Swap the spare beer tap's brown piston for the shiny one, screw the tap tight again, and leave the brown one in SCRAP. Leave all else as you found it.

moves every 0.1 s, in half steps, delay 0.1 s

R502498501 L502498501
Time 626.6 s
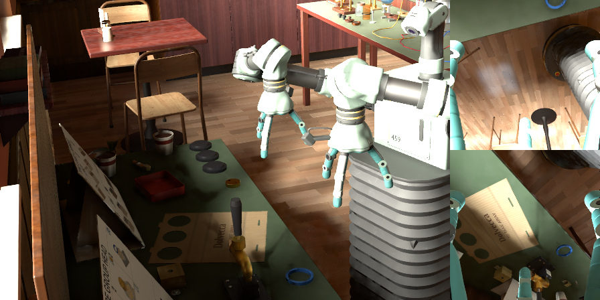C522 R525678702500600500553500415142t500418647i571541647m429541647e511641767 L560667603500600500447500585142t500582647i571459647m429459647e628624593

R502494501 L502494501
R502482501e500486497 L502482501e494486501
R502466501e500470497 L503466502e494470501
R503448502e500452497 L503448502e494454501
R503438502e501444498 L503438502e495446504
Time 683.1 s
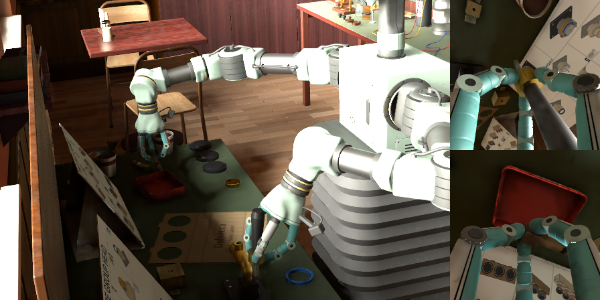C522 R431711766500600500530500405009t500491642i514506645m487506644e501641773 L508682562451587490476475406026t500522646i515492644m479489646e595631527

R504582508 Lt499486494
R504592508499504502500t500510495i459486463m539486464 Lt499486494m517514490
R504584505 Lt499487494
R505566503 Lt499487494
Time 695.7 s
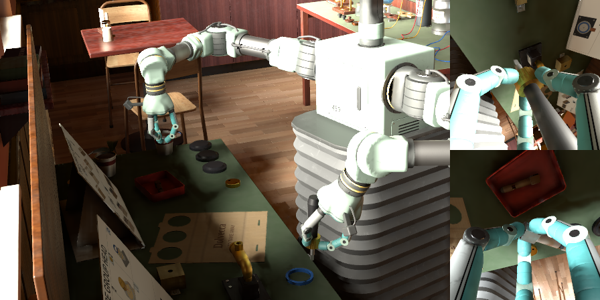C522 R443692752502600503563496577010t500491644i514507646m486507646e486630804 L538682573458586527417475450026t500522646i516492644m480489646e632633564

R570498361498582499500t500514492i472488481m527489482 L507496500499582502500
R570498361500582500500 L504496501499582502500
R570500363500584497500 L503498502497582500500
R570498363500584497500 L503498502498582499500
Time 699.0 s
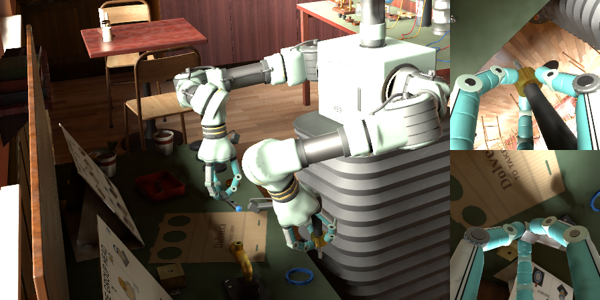C522 R487693660503600492547492412011t500491645i514507646m486507646e470644730 L536681573540587529484475596026t500522646i515492644m479489646e584618562

Lt499487494 B512553434
B512550437
Rt501509495i470490480 B510541448
Lt499486494m517514490 B506527465
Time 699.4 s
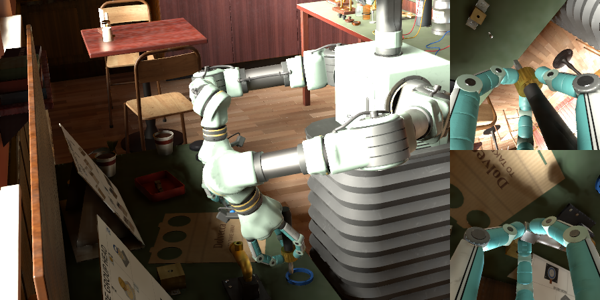C522 R486694656502600493530493405011t500491645i514507646m486507646e484644731 L518683561545586522502474597026t500522646i515492644m479489646e560618543

B502511484
hold
Lt499486494m516514491
Lt499487494
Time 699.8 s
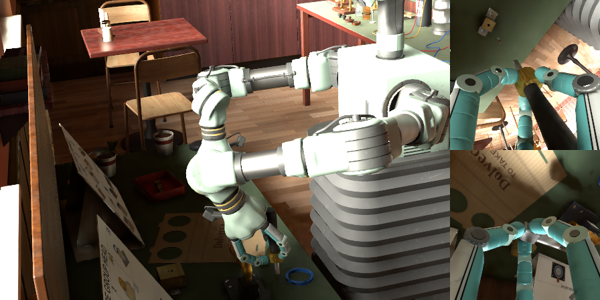C522 R486694658502600492527492404011t500491645i514507646m486507646e486645733 L515682563546586520505475597026t500522646i515492644m479489646e557617542

Rt501509496i470491480m530491480
Rt501508496
Lt499486494m517514490
hold
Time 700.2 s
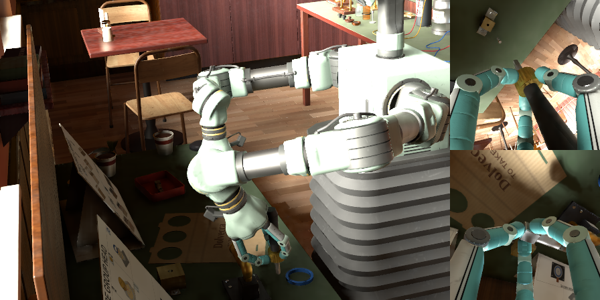C522 R486694657502600493527493404011t500491645i514507646m486507646e486644732 L515682562546586521505474597026t500522646i515492644m479489646e557618542

Rt501508496
R503496507t501508496 Lt499486494m516514491
Rt501508496 Lt499487494
Rt501508496
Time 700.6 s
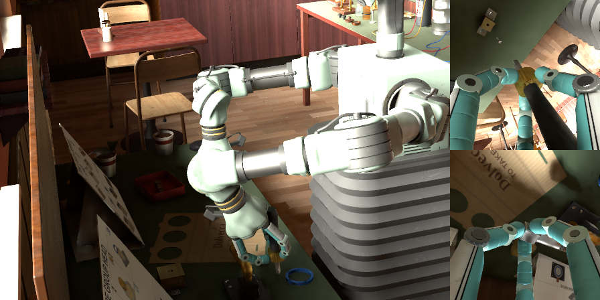C522 R486693658502600493527492404011t500491645i514507646m486507646e486644732 L515682563546587520505475597026t500522646i515492644m479489646e557617542

R502500501t501508496
R503516500t501508496 Lt499486494m517514490
R503540495t501508496
R507574490t501508496
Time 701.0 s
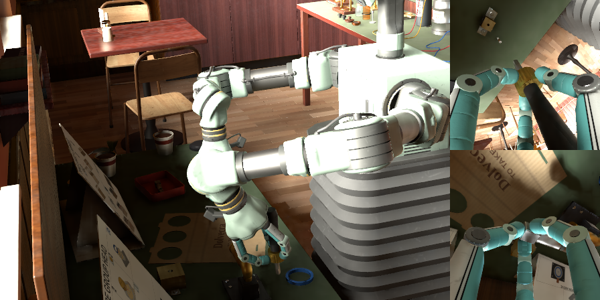C522 R486695657502600493527493404011t500491645i514507646m486507646e486645732 L515682562546586520505475597026t500522646i515492644m479489646e557618542

R507596483t501507496 Lt499486494m516513491
R509594484t501507496 Lt499486494
R506572487t501507496 Lt499487494
R503538495t501507497i470492480
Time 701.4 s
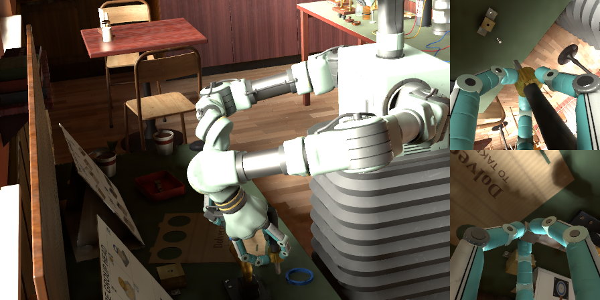C522 R487712654502600493527493404011t500491645i514507646m486507646e488657729 L515682562546586520505475597026t500522646i515492644m479489646e557618542

Rt501507497
Rt501507497 Lt499486494m517514490
Rt501507497
Rt501507496
R502496501498500499500t501507496m531492479 Lt499486494m516514491
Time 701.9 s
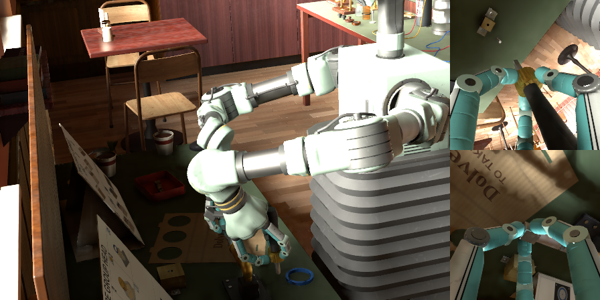C522 R487715654502600493527493404011t500491645i514507646m486507646e489658729 L515682562546586520505475597026t500522646i515492644m479489646e557618542

R505496496495500497500t501507496
R507496490492498497500t501506497 L502496504t499487494
R508496486492498497500t501506497
R507496483t501506497
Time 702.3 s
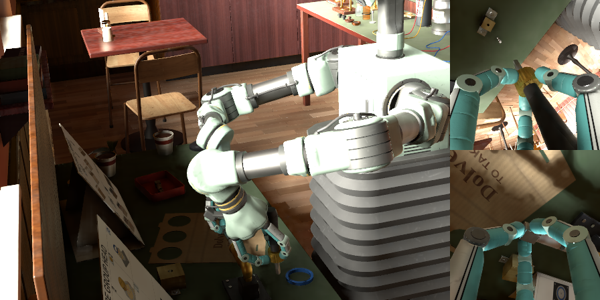C522 R488715653503599490527490404011t500491645i514507646m486507646e489660729 L515682562546586520505475597026t500522646i515492644m479489646e557618542

R506498485t501506497 Lt499486494m517514490
R508498486t502506497i469492479
Rt502506497
Rt502506497 Lt499486494m516514491
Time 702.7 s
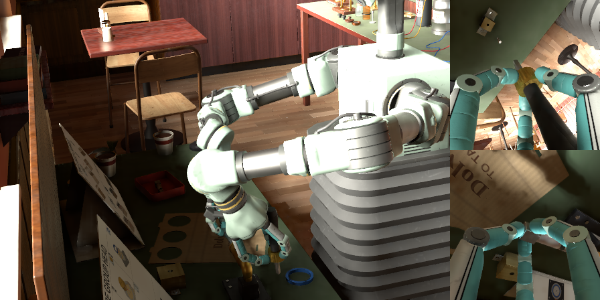C522 R488715649504599489527488405011t500491645i514507646m486507646e489660726 L515682562546586520505475597026t500522646i515492644m479489646e557618542

R502496501t502506497
Rt502506497 Lt499487494
Rt502506497
Rt502506497
R503496495t502506497 Lt499486494m517514490
R505496489t502506497
R509496477t502506497
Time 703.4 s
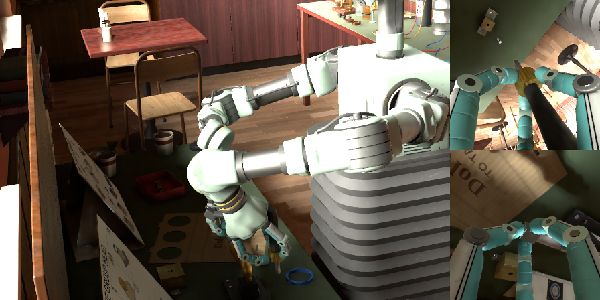C522 R488715649504599489527488405011t500490645i514507646m486507646e489660726 L515682562546586520505475597026t500522646i515492644m479489646e557618542

R513498468t502507497 Lt499486494m516514491
R515498462t502507497
R513496460t502507497 Lt499487494
R515496459t502507497
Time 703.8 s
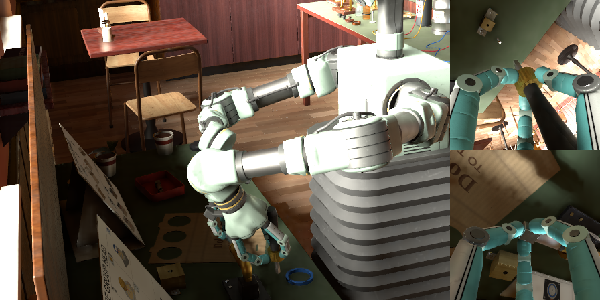C522 R490715644504599489527489404011t500490645i514507645m486506646e489660720 L515682563546586520505475597026t500522646i515492644m479489646e557618542

R513496460t502507497
R515496459t502507497 Lt499486494m517514490
R513496460t502507497
R512496462t502507497
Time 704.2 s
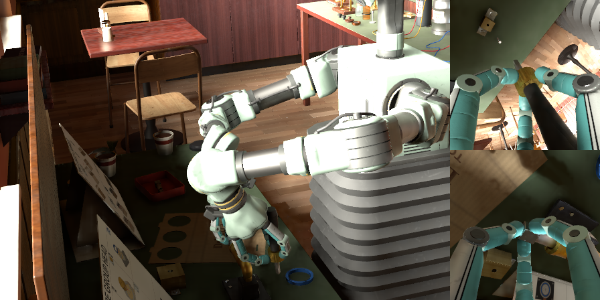C522 R492715637504599489527489404011t500489645i514506645m486506645e489660713 L515682563546586520505475597026t500522646i515492644m479489646e557618542

R513496468t502507496 Lt499486494m516514491
R510496475t502507496i469493479m530493480
R508496481t502508496 Lt499487494
R507496483t502509496
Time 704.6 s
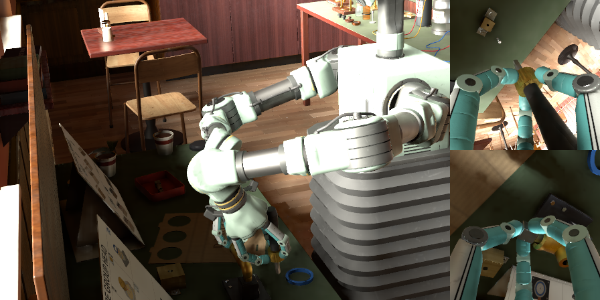C522 R493715634504599490527489404012t500487646i514504645m486504645e490660709 L515682563546587520505475597026t500522646i515492644m479489646e557618542

Rt502510496i469496480m530495481
Rt500520488i475490484m525490484 Lt499486494m517514490
hold
hold
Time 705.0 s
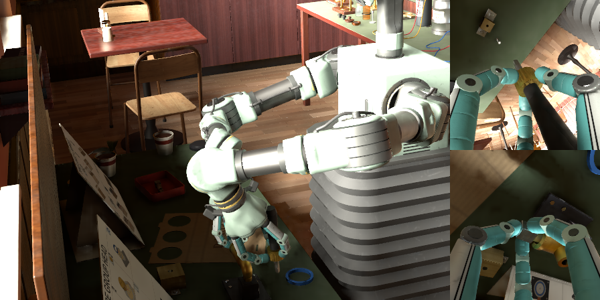C522 R493715633504599490527489404012t500486646i514502645m486503645e490660709 L515682563546587520505475597026t500522646i515492644m479489646e557618542

Lt499486494m516514491
R506496492t500512494i485495492m514495492 L502498501500494500500
R503496502t500501500i498500500m501500500 L501498508500480500500
R501496508t500499500i501501500m499501500 L497498518500462500500t499487494
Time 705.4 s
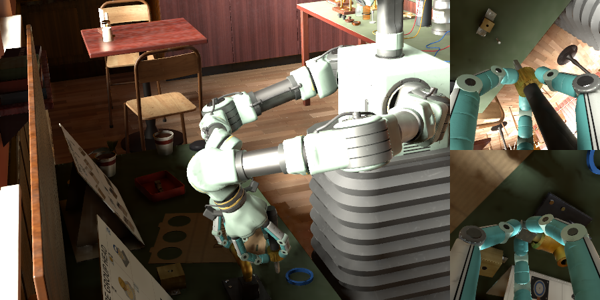C522 R493715633504599489527489404014t500485646i515502645m485502645e490660709 L515682563545586522501475597026t500522646i515492644m479489646e558618541

Rt500498500i502502500m498502500 L495498531500440500500
R500494507t500497499i503502499m498502499 L493498541500426500500
R500484507t500492500i506505500m495505500 L491498547500420500500t499486494m517514490
R498462513502500501500t500491500i506507501m494508501 L490496549500418500500
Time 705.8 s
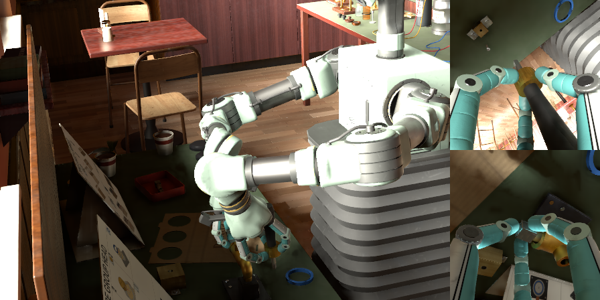C522 R493714633504599489528488405019t500482646i517504645m483504645e490660710 L513682568535586536469475592026t500522646i515492644m479489646e561622538

R497430522i504507502 L490496549500416500500
R490410545503500502500i502505501m497505501 L492496549500416500500t499486494m516514491
R480406577506500502500i501503501 L492498549500416500500
R472416608508502503500 L492498549500416500500
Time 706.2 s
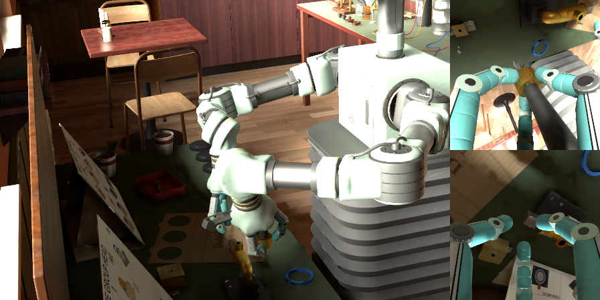C522 R491701640502600491528490404035t500474646i522512646m478512646e487650716 L510683578511587549425475561026t500522646i515492644m479489646e573630532

R467430629509502501500 L491498550500416500500t499487494
R466440638i500501500m500501500 L491496550500416500500
R465446639507500500500 L491496550500418500500
R463446638506500502500 L491496550502416501500t499486494e520500497
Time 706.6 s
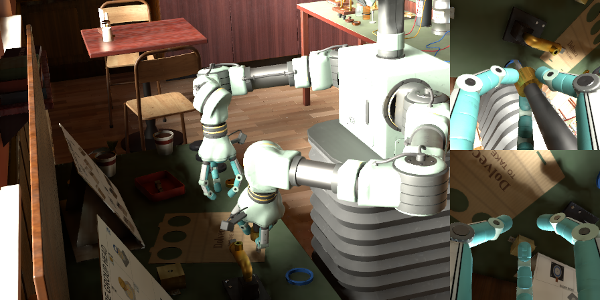C522 R485690664501600495527494404035t500474646i522513647m478513646e486641737 L508683586485587547405475517026t500522646i515492644m479489646e581633530

R464446637509500501500 L490498552502416501500e507502497
R468450624509500501500 L490498552503416500500e492500501
R477460599 L490498552501418498500e467500508
R485474566504500501500 L490498552501418498500
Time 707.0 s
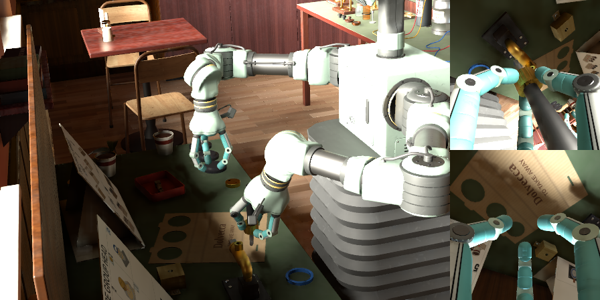C522 R480682684500600499527499404035t500474646i522513647m478513646e490634751 L505683594466586537407474474026t500522646i515492644m479489646e582633529

R494488533 L489498551500416500500
L487498552502416501500t499487494i490504495
L487498552502416501500
L487498552502416501500
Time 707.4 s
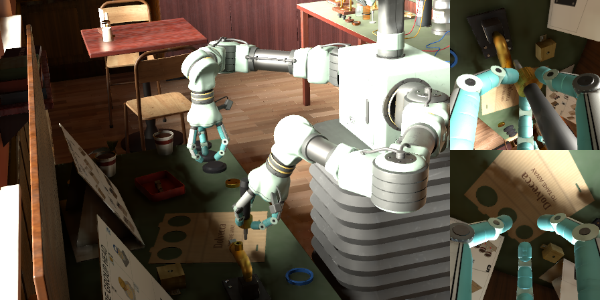C522 R478680690500600500527500404035t500474646i522513647m478513646e492631758 L503683602453587516431475433026t500522646i515492644m479489646e571633533

L487498552500416500500t499486494e363478582
L486498554500416500500e363468596
L486496554500416500500e369468608
L487498552500416500500e383466613
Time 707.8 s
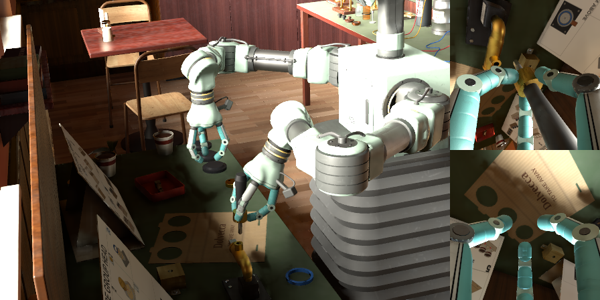C522 R478680690500600500527500404035t500474646i522513647m478513646e492631758 L500684612451587488478475406026t500522646i515492644m479489646e543628551

L486498551500416500500e397464618
L488504548500418500500t499487494m515514491e413474615
L488512545500418500500
L490524535500418500500
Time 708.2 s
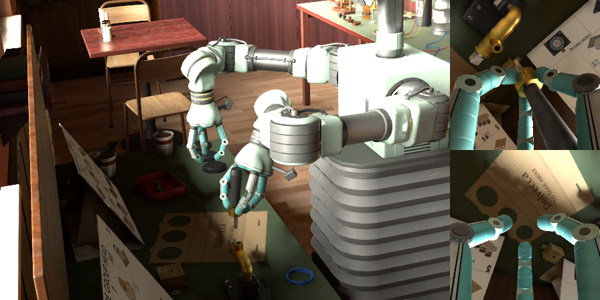C522 R478680690500600500527500404035t500474646i522513647m478513646e492631758 L497685620463587466527475407026t500522646i515492644m479489646e526623571

L492534521500418500500t499487494i490505494m517514490
L497538510500426500500t499486494
L500532503500442500500
L503520500500462500500
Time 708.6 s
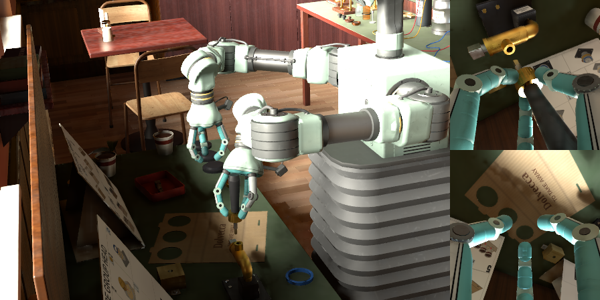C522 R478680690500600500527500404035t500474646i522513647m478513646e492631758 L497690623481587454563475426026t500522646i515492644m479489646e521627581

Lt499486494i489506494
Lt499486494m518515490
R503496500 Lt499486493
Lt499486494m517514490
Lt499486494
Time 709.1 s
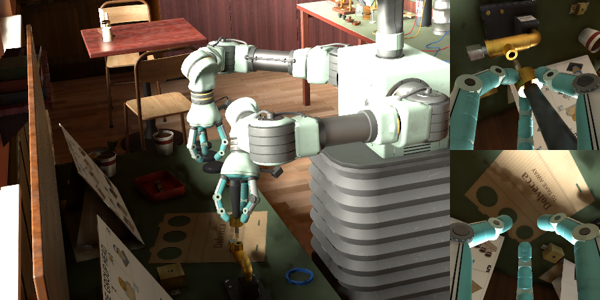C522 R478680690500600500527500404035t500474646i522513647m478513646e492631758 L497692623486587452571475434026t500522646i515492644m479489646e520630584

Lt499486494m518515489
Lt499486493
R503498495 L503498495t499486494m518514490
Lt499486493m518515489
R503496495 Lt499485494m519515489
Lt499485494
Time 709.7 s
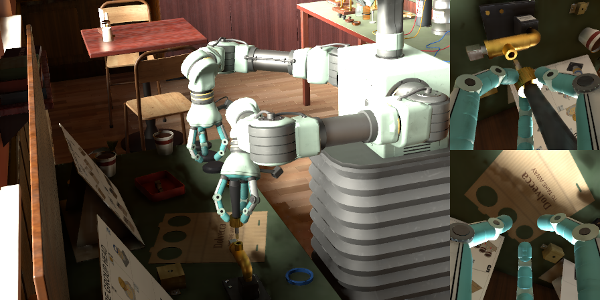C522 R478680690500600500527500404035t500474646i522513647m478513646e492631758 L497693622486587452571475434026t500522646i515492644m479489646e520630583

Lt499485493m518515489
Lt499487494m516513491
Lt499488495i490505495m515513492
L504498498506504499500t499487495
L504500498515508496500t499487494m516513491
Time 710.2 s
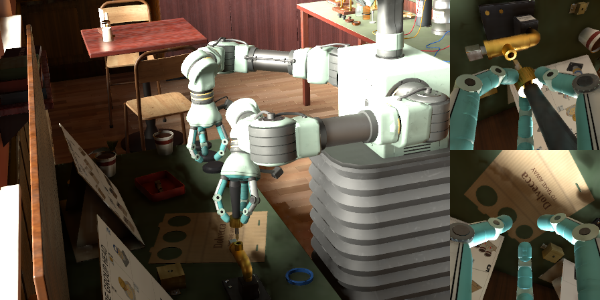C522 R478680690500600500527500404035t500474646i522513647m478513646e492631757 L497693622486587452571475434026t500522646i515492644m479489646e520630583

R504498498 L503504495516510494500t499487494i491505495m515513491
L502508497t499488494m514512492
L504514498t499488495m515513492
L503518500t499487494m517514490
